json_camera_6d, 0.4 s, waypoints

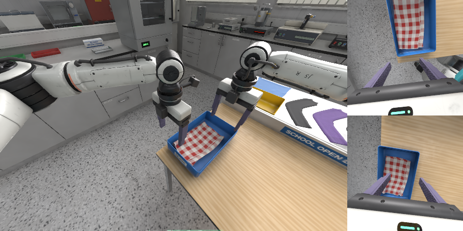R 219 19 499, 0 69 72, 66 54 -52, 102. L -9 68 454, 0 69 72, 66 54 -52, 102. Base. Head 0 46. Camera 549, 0 -70 -72
{"right": {"position": [0.219, 0.019, 0.499], "rotation": [0.749, -0.478, 0.459, 0.663, 0.541, -0.517], "gripper": 0.102}, "left": {"position": [-0.009, 0.068, 0.454], "rotation": [0.751, -0.478, 0.456, 0.660, 0.539, -0.523], "gripper": 0.102}, "base": [0.000, 0.000, 0.000], "head": [-0.001, 0.798]}

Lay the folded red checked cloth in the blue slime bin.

{"right": {"position": [0.235, 0.054, 0.435], "rotation": [0.749, -0.478, 0.458, 0.662, 0.534, -0.526], "gripper": 0.102}, "left": {"position": [-0.046, 0.066, 0.424], "rotation": [0.751, -0.475, 0.458, 0.660, 0.539, -0.524], "gripper": 0.102}, "base": [0.000, 0.000, 0.000], "head": [-0.001, 0.798]}
